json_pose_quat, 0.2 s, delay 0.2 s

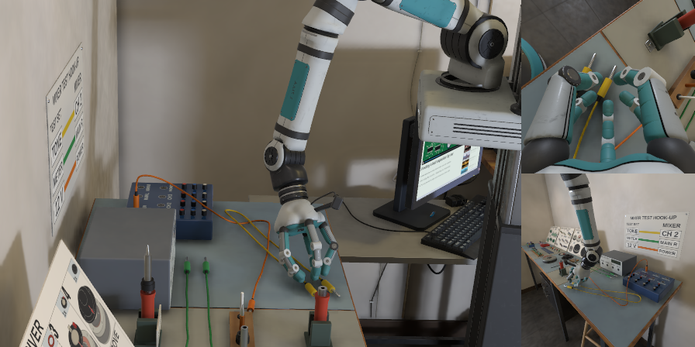R 356 400 41, -34 56 -76, 94 28 -21, 36, tips 0 -26 147, 25 -8 147, 15 21 146, -15 21 147, -25 -8 147. Camera 243 1944 853, 13 -92 -36, -99 -16 5
{"arm": {"position": [0.356, 0.400, 0.041], "rotation": [0.327, -0.588, -0.730, -0.119], "gripper": 0.036, "thumb": [0.000, -0.026, 0.147], "index": [0.025, -0.008, 0.147], "middle": [0.015, 0.021, 0.146], "ring": [-0.015, 0.021, 0.147], "little": [-0.025, -0.008, 0.147]}}

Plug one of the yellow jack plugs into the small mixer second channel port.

{"arm": {"position": [0.357, 0.402, 0.028], "rotation": [0.322, -0.589, -0.732, -0.121], "thumb": [0.000, -0.025, 0.147], "index": [0.024, -0.008, 0.147], "ring": [-0.014, 0.020, 0.147], "little": [-0.025, -0.007, 0.147]}}
